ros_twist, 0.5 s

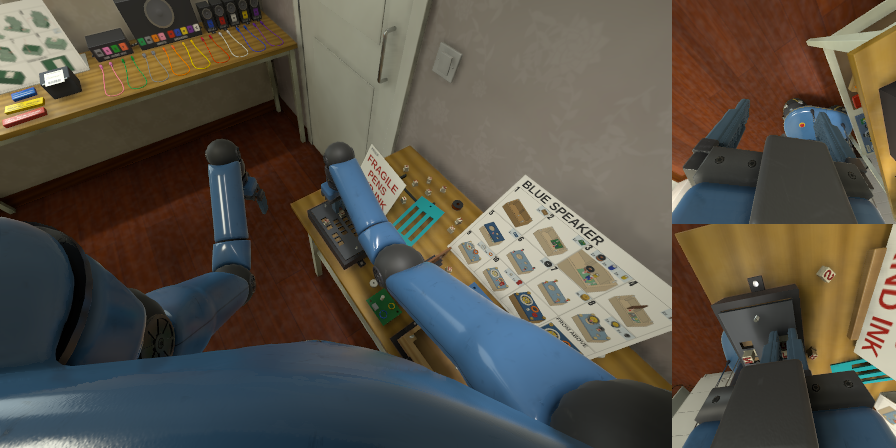R 580 88 829, 0 -1 -100, 67 -74 0, 13. L 521 368 846, 0 0 -100, 0 -100 0, 94. Base. Camera 97 12 1545, 50 9 -86, 17 -98 0

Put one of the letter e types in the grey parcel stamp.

right_twist: {linear: {x: -0.001, y: 0.001, z: 0.000}, angular: {x: 0.01, y: 0.00, z: 0.00}}
right_gripper: {position: 0.020}
left_twist: {linear: {x: 0.000, y: 0.000, z: 0.000}, angular: {x: 0.00, y: 0.00, z: 0.00}}
left_gripper: {position: 0.094}
cmd_vel: {linear: {x: 0.000, y: 0.000}, angular: {z: 0.000}}
